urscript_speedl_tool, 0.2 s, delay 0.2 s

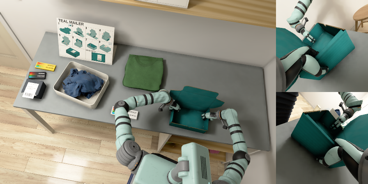R 554 1484 504, -4 100 2, -95 -5 31, 4, tips 12 32 103, 17 48 103, 3 50 104. L 325 1460 557, 3 100 0, -98 3 21, 13, tips 13 -26 102, 18 -51 105, 3 -52 105. Base. Camera 1496, 5 90 43, 100 -5 0

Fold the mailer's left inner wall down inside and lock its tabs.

speedl(in_tool([0.000, 0.000, 0.000, 0.00, 0.00, 0.00]), a=5) # right
rq_move(255) # right
set_thumb([0.000, 0.000, 0.000]) # right
set_index([0.000, 0.000, 0.000]) # right
set_middle([0.000, 0.000, 0.000]) # right
speedl(in_tool([-0.001, 0.004, 0.010, 0.00, 0.00, 0.00]), a=5) # left
rq_move(255) # left
set_thumb([0.006, -0.024, -0.006]) # left
set_index([-0.002, 0.022, -0.002]) # left
set_middle([0.003, 0.025, -0.006]) # left
set_base([0.000, 0.000, 0.00])
